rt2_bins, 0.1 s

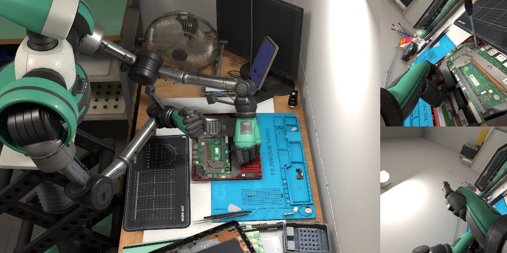R 473 -22 222, 93 -5 37, -11 -98 15, 0, tips 54 100 77, 23 46 56, 5 44 53, -12 42 46, -29 41 43. L 555 -10 10, 0 1 -100, 6 100 1, 1, tips 18 -35 106, 18 -59 108, 7 -43 74, -10 -40 65, -21 -39 59. Base. Camera 439 -1183 1246, -2 73 -68, 100 -3 -6

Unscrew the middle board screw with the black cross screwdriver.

0 128 129 128 128 128 132 255 128 128 128 128 128 128 128 128 128 128 128 128 128 128 128 128 128 128 128 128 128 246 128 128 128 128 128 128 128 128 128 128 128 128 128 128 128 128 128 128
